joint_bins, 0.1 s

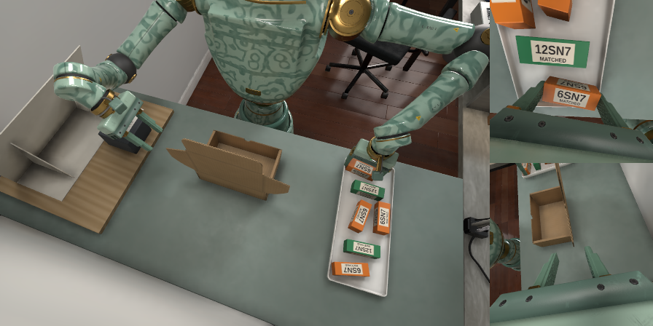R joints 63 30 -25 95 138 -138 11, 511 -166 228, 0 57 -82, 100 1 1, 50. L joints 55 93 -72 124 100 -81 47, 317 431 29, 0 1 -100, -18 -98 -1, 92. Torso joints 323. Base. Camera 765 210 820, -40 -17 -90, -33 94 -4

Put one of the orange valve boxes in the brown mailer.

128 128 128 128 128 128 128 116 128 128 128 128 129 128 128 206 128 128 128 128
